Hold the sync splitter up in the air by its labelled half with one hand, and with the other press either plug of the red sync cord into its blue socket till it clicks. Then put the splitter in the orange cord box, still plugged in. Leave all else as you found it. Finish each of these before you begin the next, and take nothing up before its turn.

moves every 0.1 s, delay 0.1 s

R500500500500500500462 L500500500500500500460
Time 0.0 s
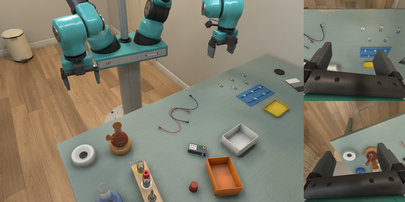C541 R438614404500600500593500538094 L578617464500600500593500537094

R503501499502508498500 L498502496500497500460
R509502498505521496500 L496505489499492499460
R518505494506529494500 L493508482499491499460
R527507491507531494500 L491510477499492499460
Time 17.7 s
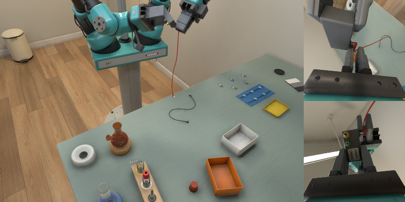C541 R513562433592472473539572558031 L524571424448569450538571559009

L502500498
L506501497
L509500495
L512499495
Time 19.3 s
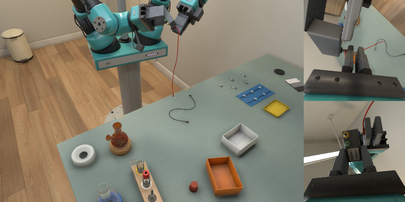C541 R513562433592472473539572557031 L522574428448569450533570563008

hold
hold
L501502501
L504504506
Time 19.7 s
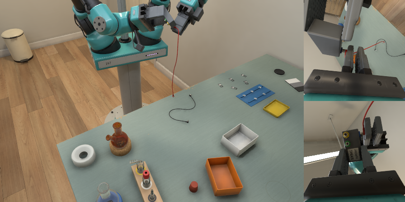C541 R513562433592472473539572558031 L522575428448569450533570563009

L511500513500499501500
R500500499500501501500 L518493520500501499540
R502499494496504505500 L522489521498511493540
R504499488492508510500 L521490518497521488540
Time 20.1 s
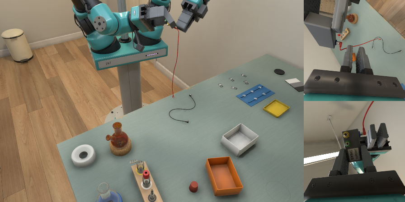C541 R513562432593475472537574556031 L528573436447571453540570560021

R506501484490509514500 L521493514497525485540
R506504484490510515500 L521495510496526484540
R505505484490510516500 L521499506496527484540
R505506485490509516500 L521502502496527484540
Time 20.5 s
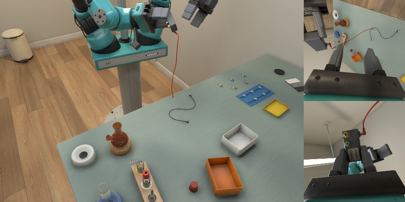C541 R516563426592489462526588539031 L537570441450580468573559534057

R504506486490508516500 L520504498496526483537
R503507486490507516500 L519507495496526483500
R502506487491506517500 L517510492497526484500
R502506487491506518500 L518513489497526484500
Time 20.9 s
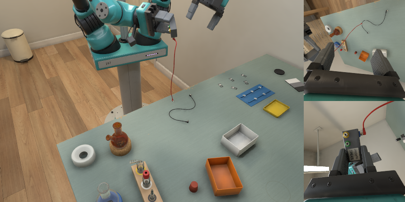C541 R518566419588505453507597523031 L546573439461590481592539498093

R500506488491506518500 L517514486496526484500
R499507489492505518500 L516516483496526484500
R499507490492504518500 L515519481496526484500
R498506490492504518500 L515520478496526484500
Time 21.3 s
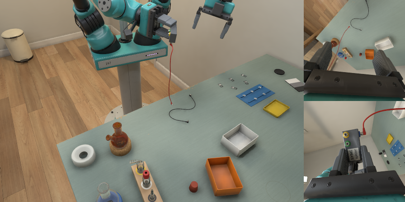C541 R517569415581521445481598510031 L553580432478597488590516460094

R497506491493503518500 L513521476496526484500
R496506492494502519500 L512523474495526484500
R495505493494501519500 L512525472495526484500
R494505494494501519500 L511526471496525484500
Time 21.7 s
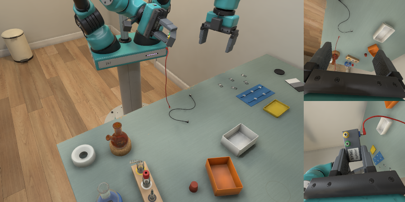C541 R516572411571536440455589501031 L559590422496599488569493428094

R494504494495501519500 L509526470496525484500
R493504496496500519500 L507527468495525484500
R493504497497498519500 L506528467495525484500
R492504497498498519500 L505529466495526484500
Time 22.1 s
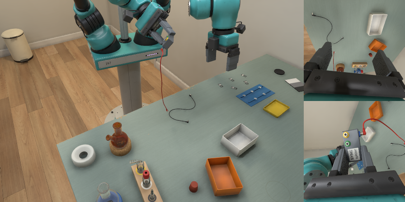C541 R513574409559551437432573495031 L563601408514597480534477409094

R492504499498497519500 L505529465495526484500
R490504500498496519500 L503530465495526484500
R489503501499496519500 L501531465495526485500
R489503502500496520500 L500531465495526485500
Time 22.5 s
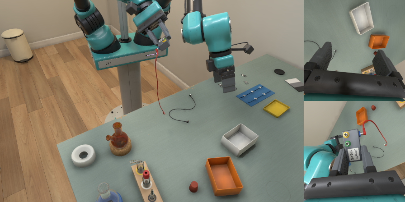C541 R509576409546564438414550489031 L564614393526591467490468406094

R489502503501495519500 L499531465495526484500
R488502504502494519500 L497531465495526484500
R487502506502493518500 L495530466495526485500
R486502506503492518500 L494530467495526485500
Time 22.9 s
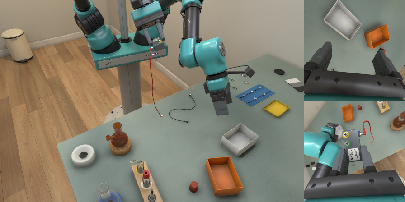C541 R504576410533575442406528483031 L564625380531583453453470417094

R484501506504492518500 L492530468494526485500
R482501506504492517500 L491529469494526485500
R482502504504494513500 L490529471495527485500
R484504501503496508500 L488527473495527485500
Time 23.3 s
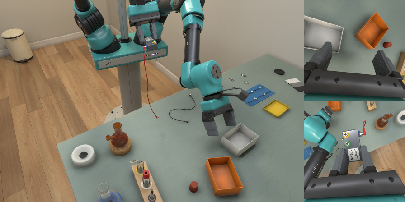C541 R496577413518585450404503471031 L561639365526571435416484448094

R490503500502498504500 L487526475495526485500
L487524478496524486500
L490515486497516492500
L496505495498506498500
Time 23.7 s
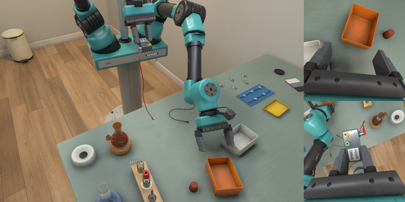C541 R494578413516586452405500469031 L556649357517564425402500479094

hold
hold
hold
hold
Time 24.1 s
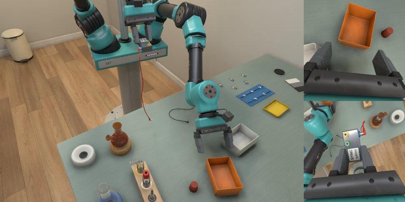C541 R494578413516586452405500469031 L556649356516563424402500479094

hold
hold
hold
hold
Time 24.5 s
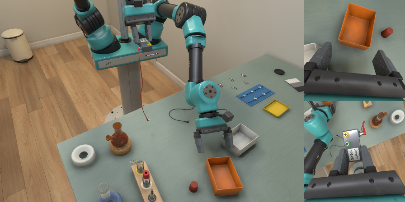C541 R494578413516586452405500469031 L556649356516563424402500479094

hold
hold
hold
hold
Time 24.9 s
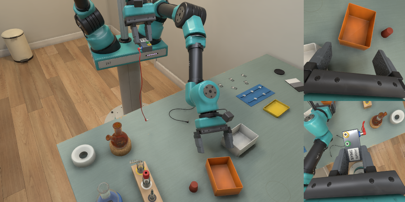C541 R494578413516586452405500469031 L556649356516563424402500479094

hold
hold
hold
hold
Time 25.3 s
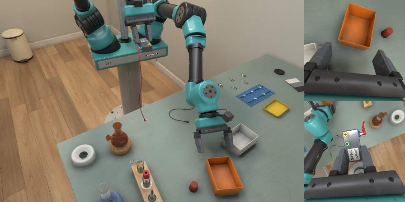C541 R494578413516586452405500469031 L556649356516563424402500479094

hold
hold
hold
hold
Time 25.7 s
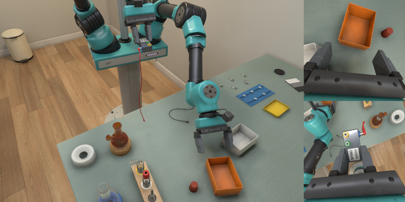C541 R494578413516586452405500469031 L556649356516563424402500479094

hold
hold
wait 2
L503508490498499499500
L505515480497499499500
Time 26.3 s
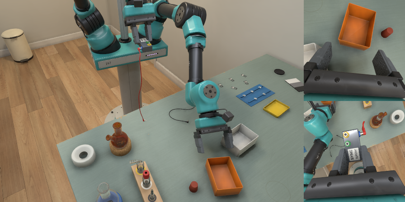C541 R494578413516586452405500469031 L556649356516563424402500479094

L505520480497499499500
L503515485497499499500
L502510492
L500503496
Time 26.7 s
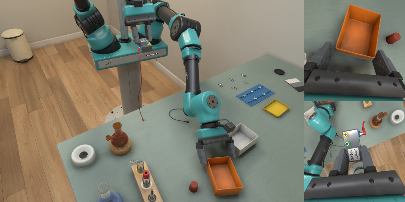C541 R494578413516586452405500469031 L558656349518560422402500478094

hold
L500500499500500500478
L500500500
hold
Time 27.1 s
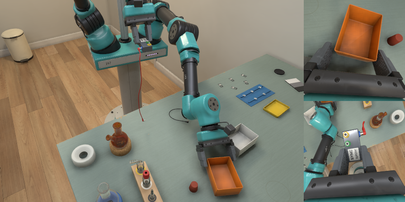C541 R494578413516586452405500469031 L558656348518559422402500478089

hold
hold
hold
L497500505500499500500
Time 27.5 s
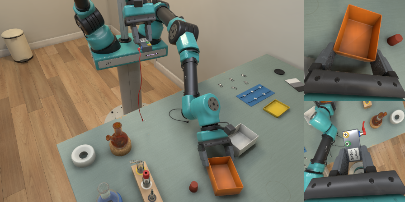C541 R494578413516586452405500469031 L558656348518559422402500478081

L494500509
R500500500 L491500513500499500500
L488500517500499501500
L486500523500499501500
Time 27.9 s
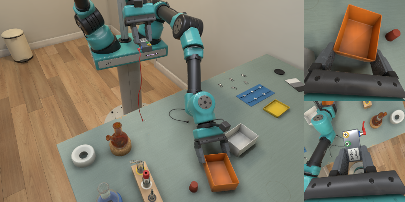C541 R493578413516586452405500469031 L554656354520559422403501475081

R500500500 L480500530500498500500
L475500536501497500500
L475499536501497501500
L479500533
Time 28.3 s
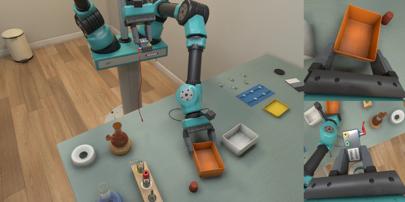C541 R493578413516586452405500469031 L545656366523559423404501472081

L484501527500498500500
L489500520500498500512
L495500511
hold
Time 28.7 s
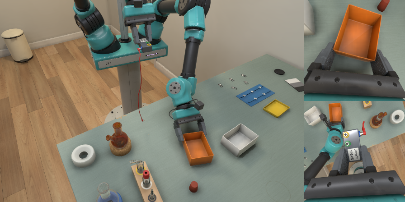C541 R493578413516586452405500469031 L539656376525559423405500469092

L500500500
hold
hold
R501502499 L501498502
R504512492 L505486512500498500500
